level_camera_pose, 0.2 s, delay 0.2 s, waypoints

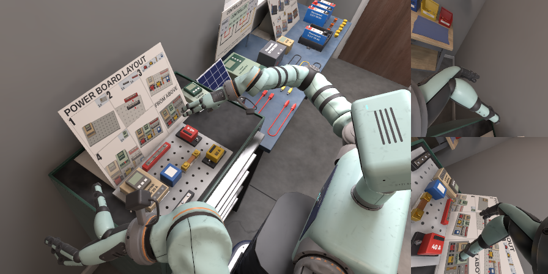R 37 651 619, -48 85 21, -80 -32 -50, 81, tips 13 -10 103, 18 89 104, 3 90 105. L -157 422 169, -67 23 70, 57 -43 70, 81, tips 13 10 103, 18 -89 104, 3 -89 105. Base. Camera 830, 8 78 62, 100 -10 0
R509663405452585521420468450081t500500500i500500500m500500500 L461606292433523570557457570081t500500500i500500500m500500500 B500500500

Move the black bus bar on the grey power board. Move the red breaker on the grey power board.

R512667405460590517417472452081 L461606292432523570557457570081 B500501500
